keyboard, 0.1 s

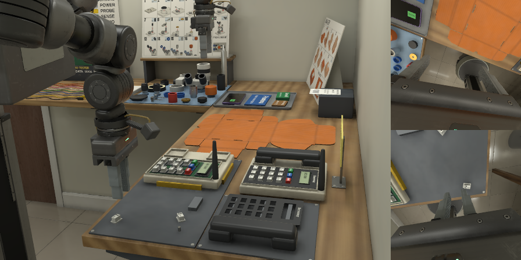R -166 380 795, 0 100 0, -24 0 -97, 24. L 26 211 1455, 0 100 0, -15 0 -99, 110. Base. Camera 1240, -1 31 95, 100 5 0

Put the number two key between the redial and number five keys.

R> a2 f7 s6 e5
